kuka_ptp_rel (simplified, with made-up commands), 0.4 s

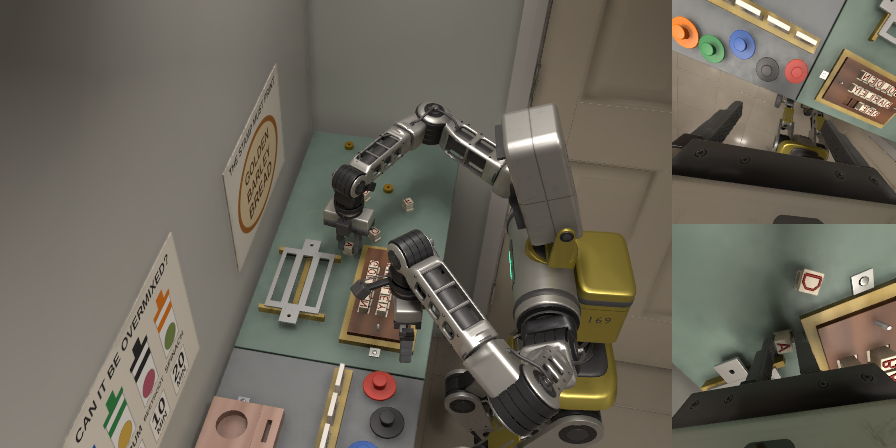R joints 101 40 -96 97 99 -90 162, 463 -170 25, 0 0 -100, -96 27 0, 29. L joints 155 50 -117 106 -45 104 -124, 325 229 242, 0 0 -100, 7 -100 0, 110. Torso joints 368. Base. Camera 345 1084 1382, 8 -70 -71, -99 -10 -2

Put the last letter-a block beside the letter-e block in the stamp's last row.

R: PTP_REL {A1 0.32, A2 -0.05, A3 0.26, A4 -0.11, A5 0.29, A6 -0.46, A7 -0.01}
R: GRIP(0.0)
